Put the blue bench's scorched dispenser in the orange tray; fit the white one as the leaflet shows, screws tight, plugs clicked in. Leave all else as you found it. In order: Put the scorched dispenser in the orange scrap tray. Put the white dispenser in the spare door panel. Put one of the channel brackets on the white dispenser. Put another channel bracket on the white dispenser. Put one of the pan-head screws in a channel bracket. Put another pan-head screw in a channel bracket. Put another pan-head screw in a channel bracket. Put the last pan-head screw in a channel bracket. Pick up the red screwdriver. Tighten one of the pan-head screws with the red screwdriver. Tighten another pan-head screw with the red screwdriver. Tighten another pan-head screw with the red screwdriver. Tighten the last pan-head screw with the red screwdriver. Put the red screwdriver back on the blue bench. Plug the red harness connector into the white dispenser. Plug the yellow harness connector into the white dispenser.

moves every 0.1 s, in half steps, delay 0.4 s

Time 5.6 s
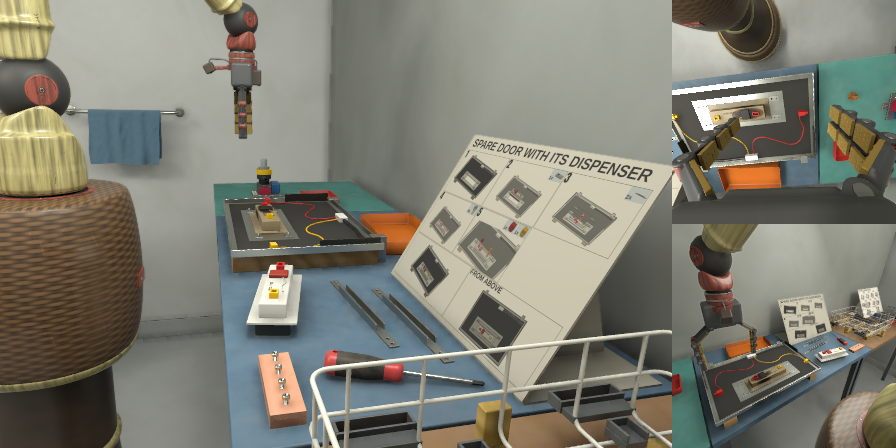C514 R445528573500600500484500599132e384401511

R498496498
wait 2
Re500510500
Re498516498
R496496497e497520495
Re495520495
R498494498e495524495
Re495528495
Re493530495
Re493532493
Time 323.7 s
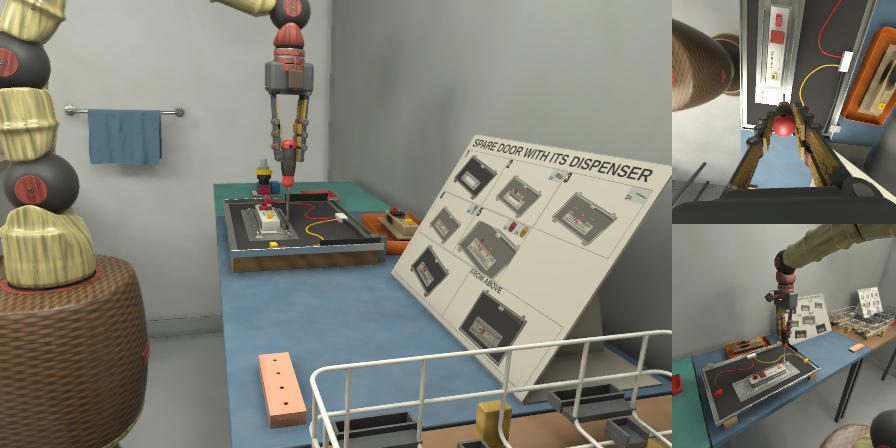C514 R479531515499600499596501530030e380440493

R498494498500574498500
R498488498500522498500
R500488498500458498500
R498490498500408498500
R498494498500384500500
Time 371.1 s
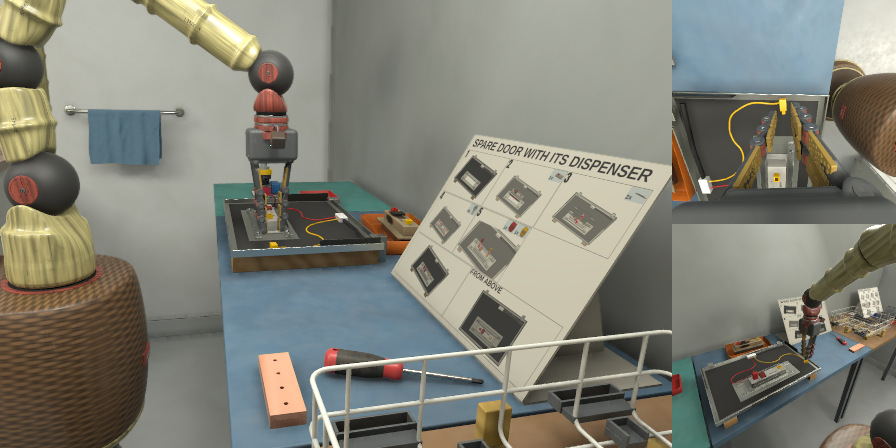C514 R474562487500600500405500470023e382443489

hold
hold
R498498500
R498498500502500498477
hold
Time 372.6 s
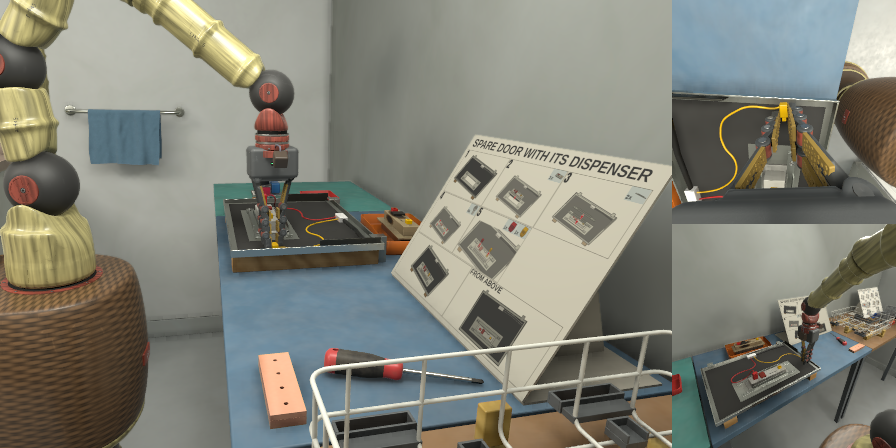C514 R474570488500600500406500467012e386445489

R507486528500502500500
R512488543500504500500
R513494549
R510502543502502498500
R506508530502502498500
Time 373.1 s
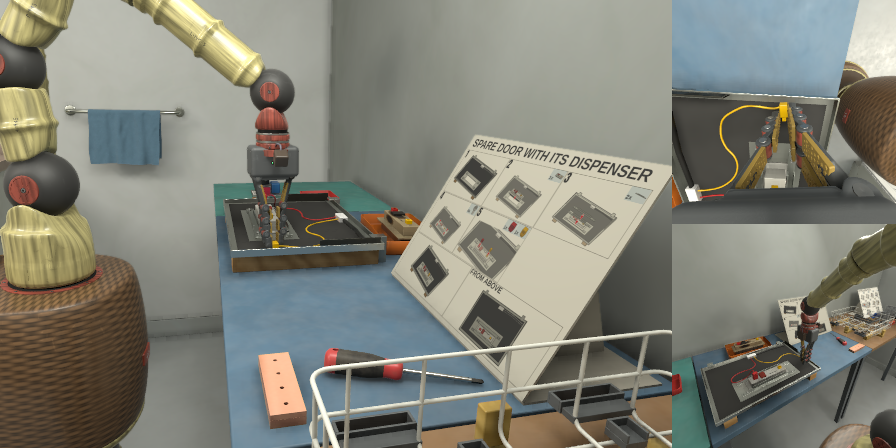C514 R474569489500600500406500467011e386445489

R501506515
hold
hold
hold
hold
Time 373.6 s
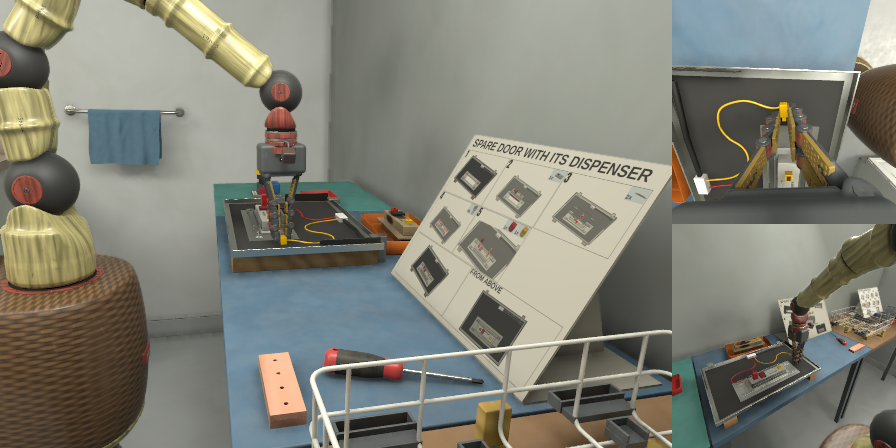C514 R477570499500600500405500469011e388446491

R498498498500500500516
hold
hold
hold
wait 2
R498494500
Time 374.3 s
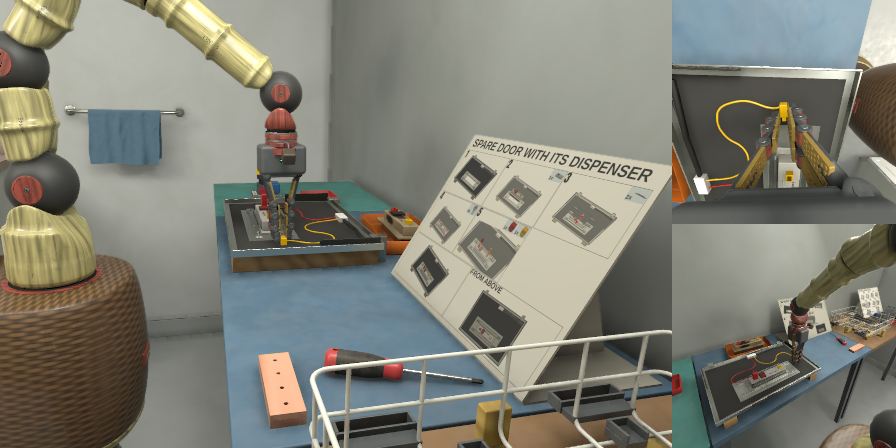C514 R477570500500600500405500469012e389446491

R498476500
R498458498
R498446498
R498450498
R500468498
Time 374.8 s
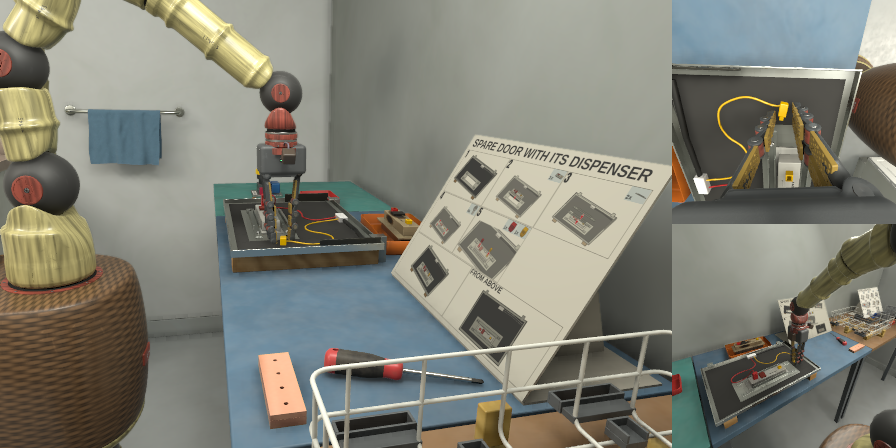C514 R477570500500600500405500469027e389446491

hold
hold
R497498493527510507500
R498496487557518511500
R502494480573524514500
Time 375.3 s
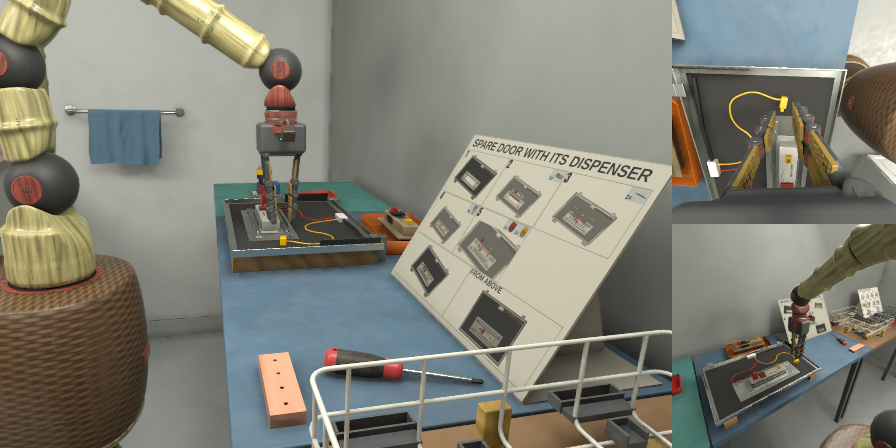C514 R477560499500600500405500469027e384444491

R504494480575524513500
R503492484575524513500
R503492486569522511500
R502492490546514507500
R501496496
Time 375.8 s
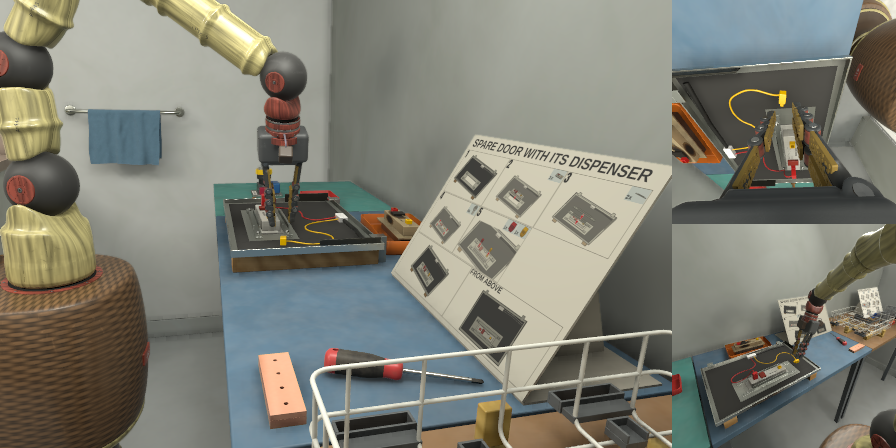C514 R477560497495593537402502482027e389445486

hold
hold
hold
hold
hold
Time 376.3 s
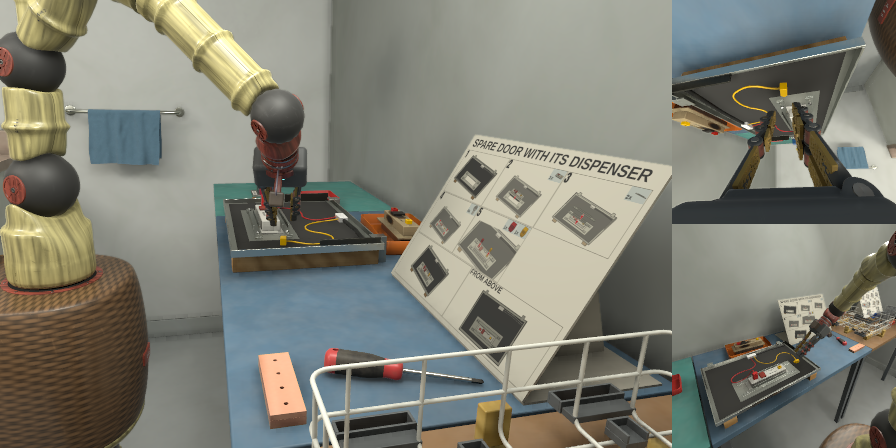C514 R479559495496571571400500495027e400450475

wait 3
R496516499
R496536497
R498544498
R500538498
R498526500
R496516501
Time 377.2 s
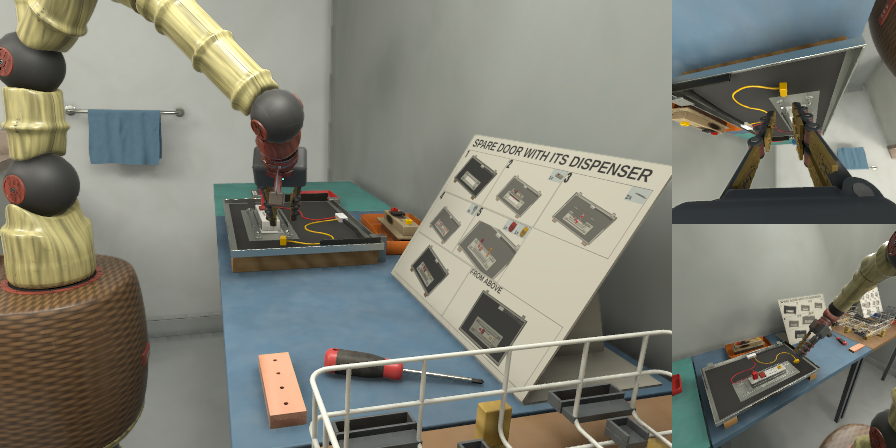C514 R479560495496571570400500494027e401451475

hold
R498500502
hold
hold
hold
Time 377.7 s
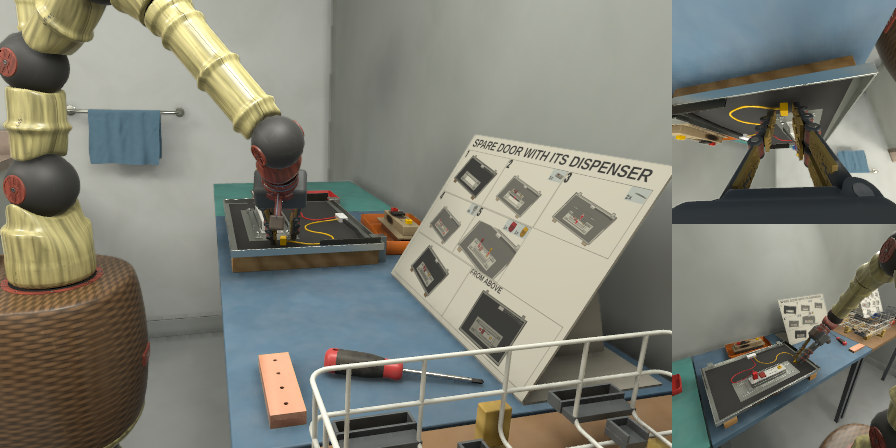C514 R479569494496571571400500494027e405454473

R498498502500500500473
R498496502
hold
hold
hold
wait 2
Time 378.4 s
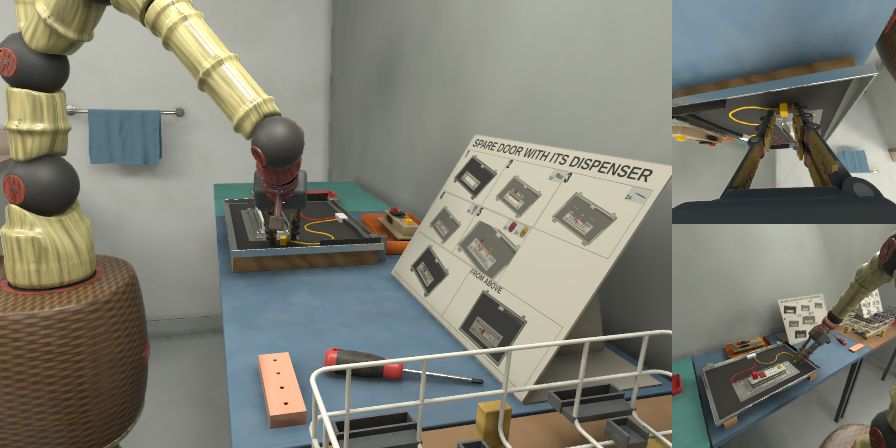C514 R479569494496571571400499495027e405454473

hold
hold
hold
hold
R498496502
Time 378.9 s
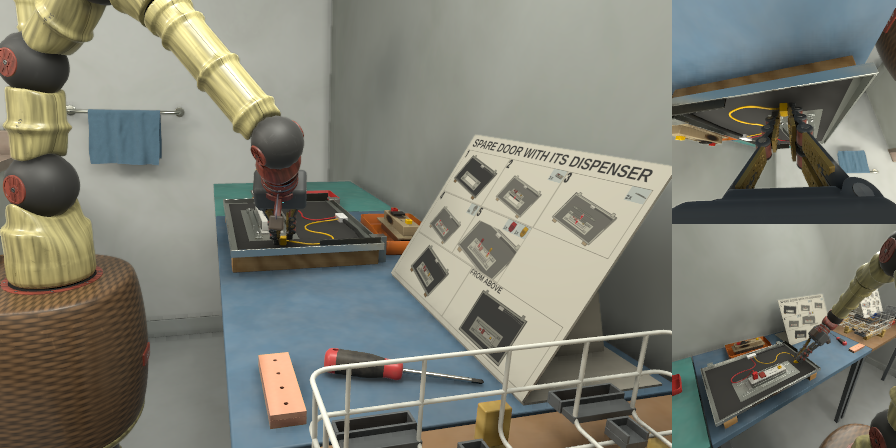C514 R479569494496571571400500495012e405454473

hold
hold
R498496502
hold
hold
hold
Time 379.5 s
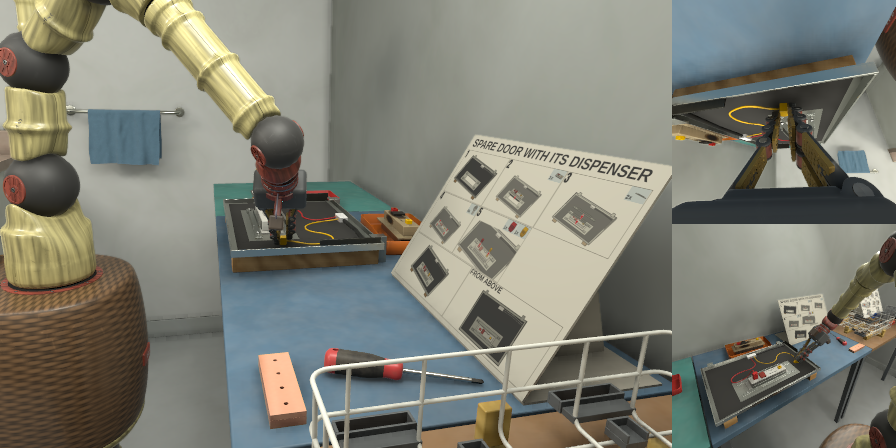C514 R479568495496571571400500495011e405454473

R498494500
R498480500
R497464504496500499500
R493450517478496498500
R485448534458494496500
R480458549442492493500
R479474553434492491500
R481484553435494489500
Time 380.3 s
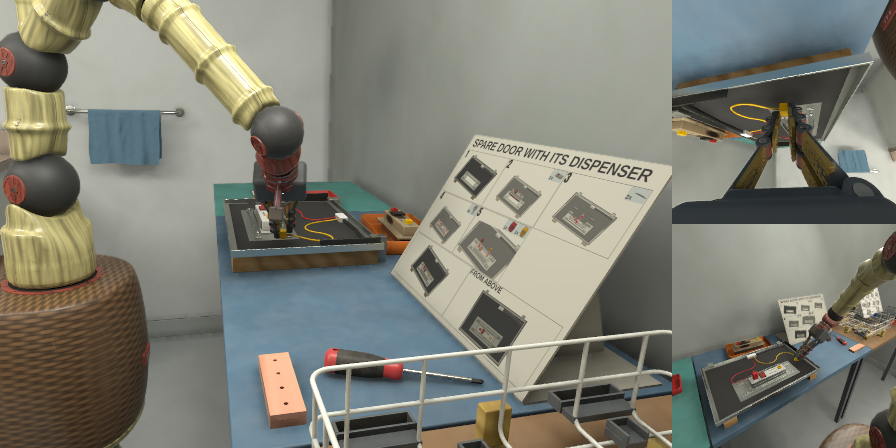C514 R478564495496572569400500495011e403452474

R482486551435494489500
R480488551437494490500
R480488549437492490500
R480488549437492490500
R480488549435494489500
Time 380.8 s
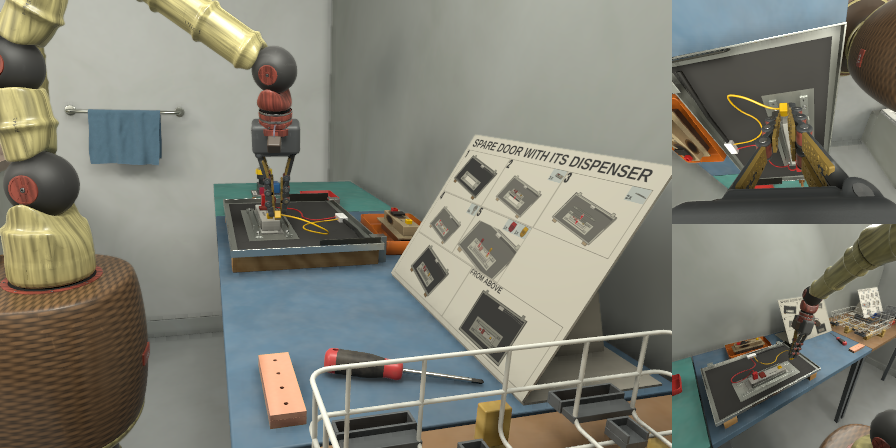C514 R474557507499597523401502488011e383443488

R482488550435494489500
R483488548437494490500
R481494543441494490500
R483500535449496492500
R488500520468498496500
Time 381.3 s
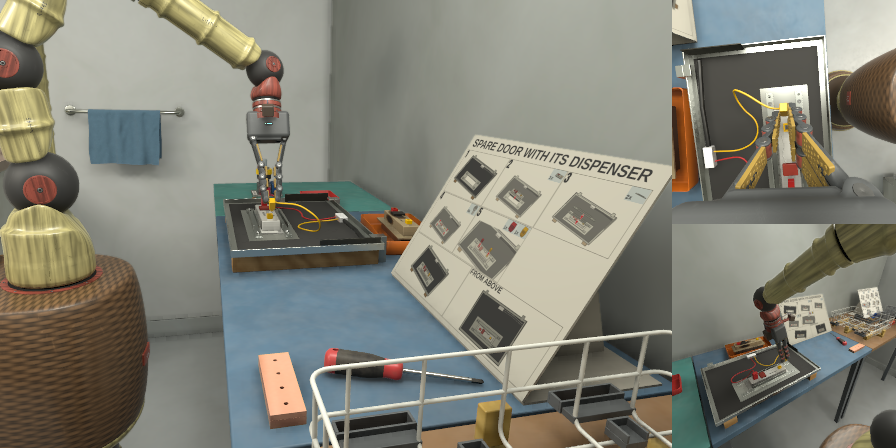C514 R469554521509594466402502481011e380443498

R495498505488500498500
R497498493
hold
hold
hold
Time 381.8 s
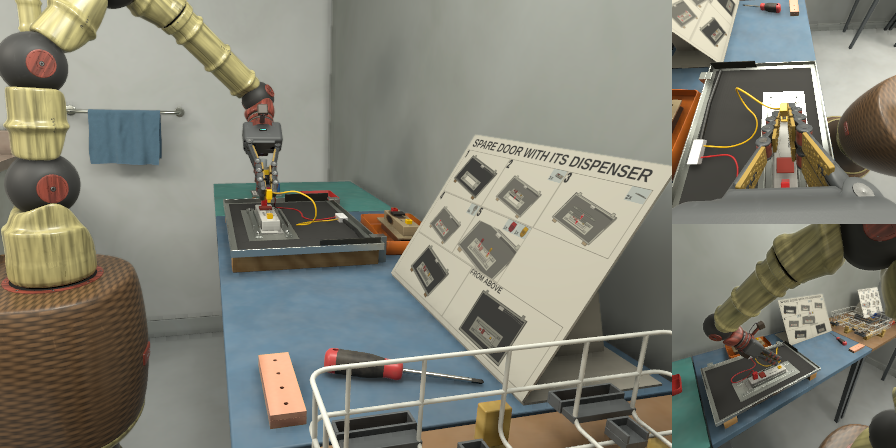C514 R466554531517571431403500476011e390449516

R498498498
R499498496
hold
hold
hold
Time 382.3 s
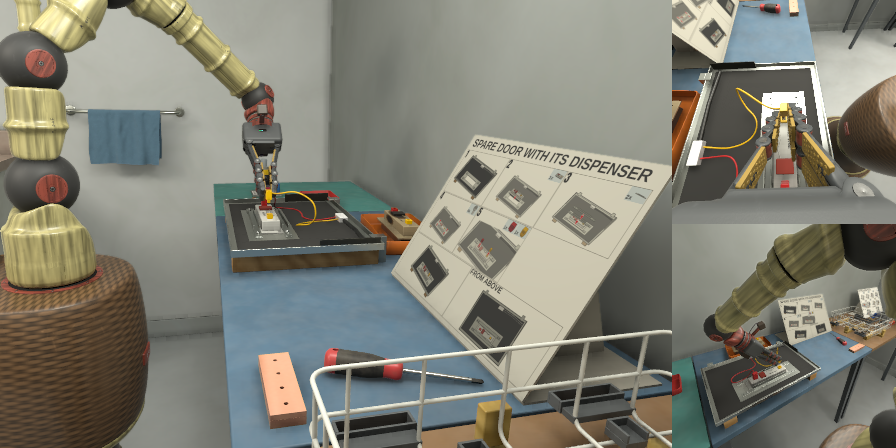C514 R466554530517571432403500476011e390449516

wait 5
R498508498
R498518498
R499522496
R498516498
R498510498
R498506498
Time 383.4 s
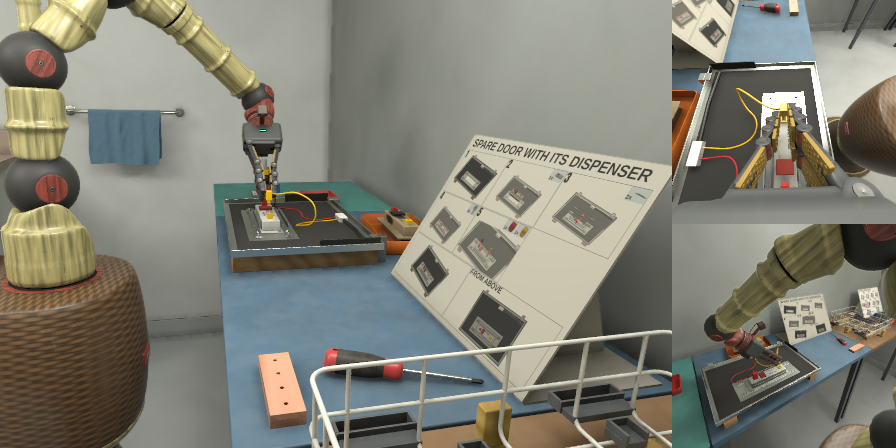C514 R466554530517571432403500476011e390449516

R498506498
R498506498
R498504498
hold
hold
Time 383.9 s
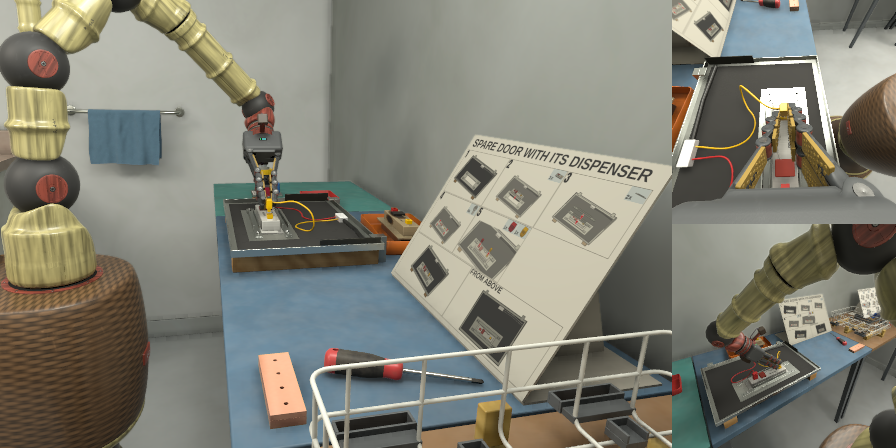C514 R466559530517571432403500476011e392450518

R496498497500500502500
hold
hold
R496502497
R496504497
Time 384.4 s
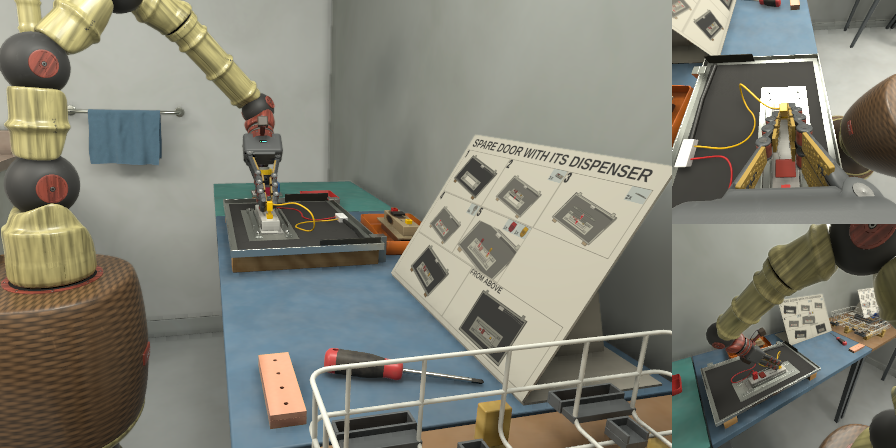C514 R466560530517571432403501476011e392451518

hold
hold
R496498497
R498494498
hold
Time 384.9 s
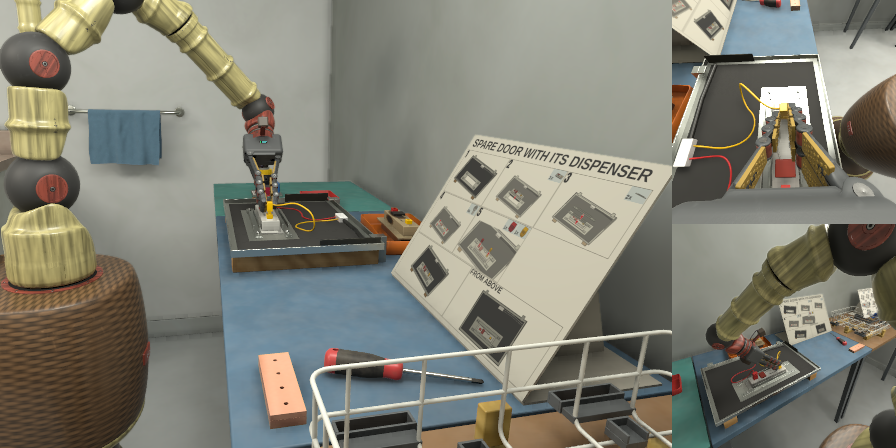C514 R466560530517570431403500476011e393451519

R497494495
R497498495
R497502495
R497506495
R497508495
R497512495
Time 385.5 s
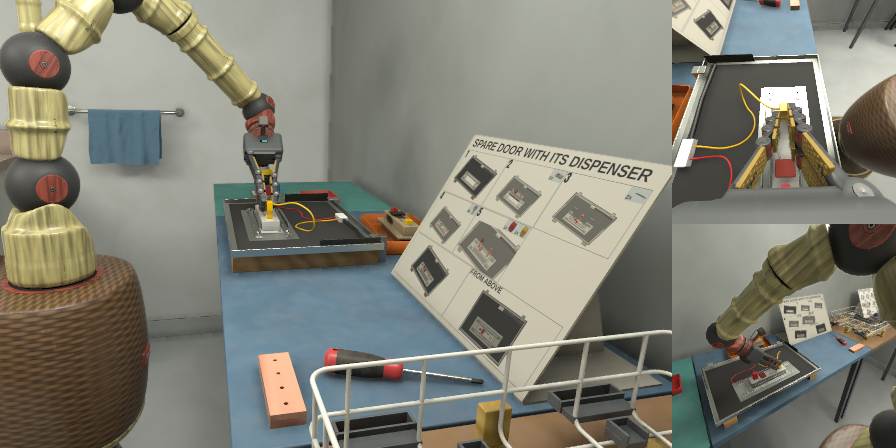C514 R466560530517571432403500476011e393451518

R497516493
R498518491
R498520491
R498514491
hold
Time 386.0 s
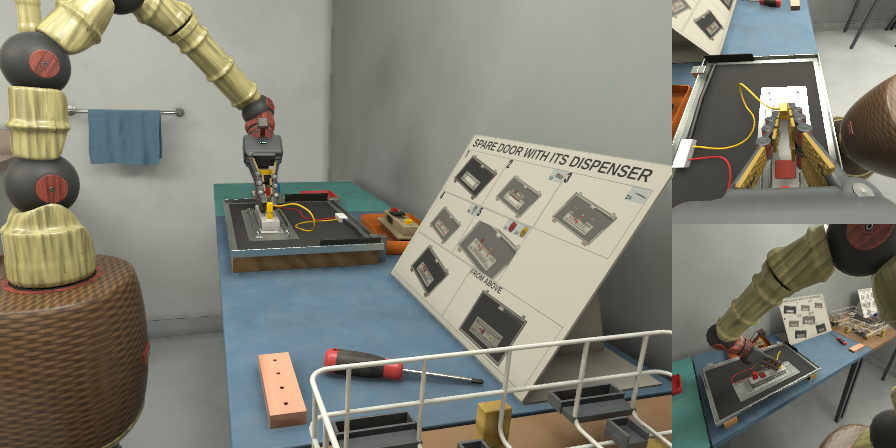C514 R466561530517570431403500476011e393451519

R497508493
R497502495
R497500495
hold
hold
R497500495502500500513
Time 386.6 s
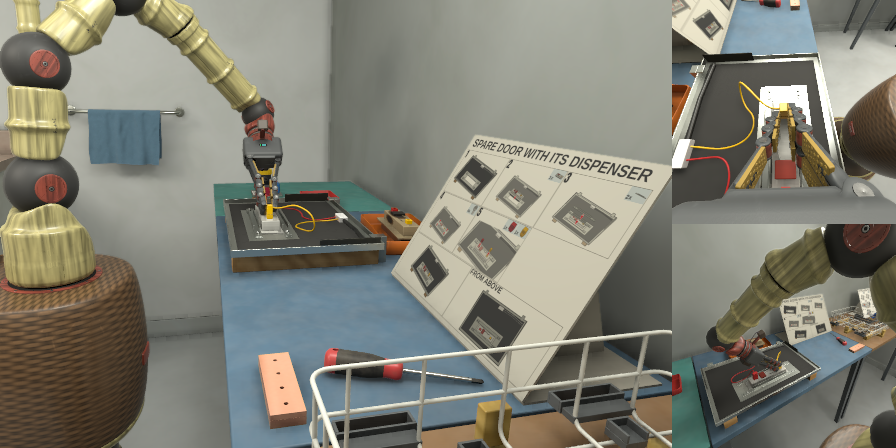C514 R466562530518570431403500476011e394452519

hold
hold
hold
hold
hold
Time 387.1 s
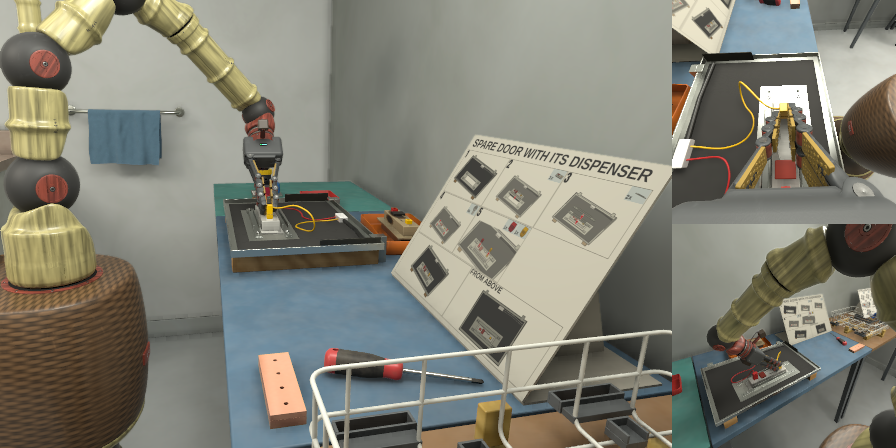C514 R466562530517571431403500476011e393451519

hold
hold
R498486500
R497464506
R497452506514500503500
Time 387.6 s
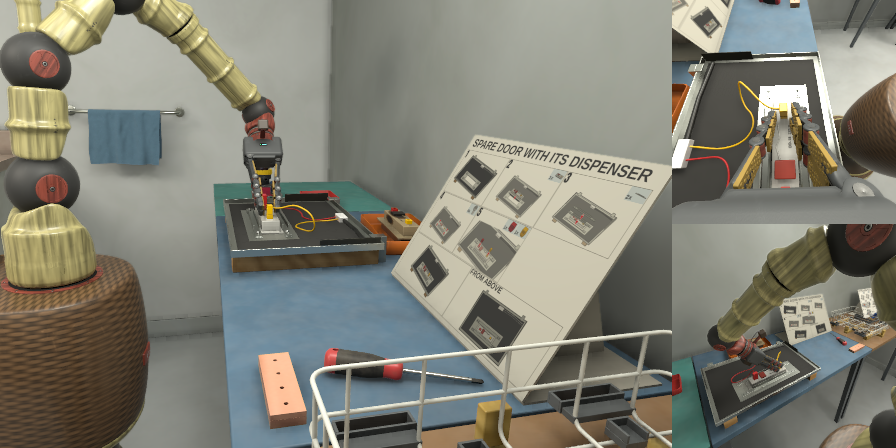C514 R466562529517571432403500476024e393451519

R499460496537500509500
R501472482555500513500
R505482476560500516500
R504486480560500516500
R505488483560500516500
